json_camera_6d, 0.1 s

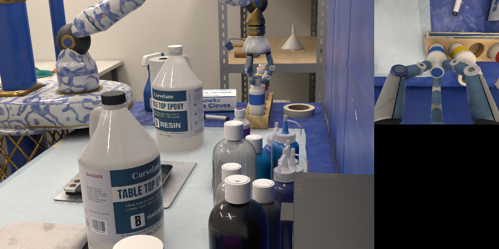R 232 -149 1616, 5 96 29, 67 -24 71, 26, tips 0 -20 146, 19 10 146, -19 11 146. Base. Camera 503, -5 -95 -29
{"arm": {"position": [0.232, -0.149, 1.616], "rotation": [-0.745, -0.157, 0.648, 0.665, -0.244, 0.705], "gripper": 0.026, "thumb": [0.000, -0.020, 0.146], "index": [0.019, 0.010, 0.146], "middle": [-0.019, 0.011, 0.146]}, "base": [0.000, 0.000, 0.000]}

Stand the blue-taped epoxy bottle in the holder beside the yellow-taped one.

{"arm": {"position": [0.232, -0.150, 1.616], "rotation": [-0.745, -0.157, 0.648, 0.665, -0.244, 0.705], "gripper": 0.029, "thumb": [0.000, -0.022, 0.145], "index": [0.020, 0.011, 0.145], "middle": [-0.019, 0.011, 0.145]}, "base": [0.000, 0.000, 0.000]}
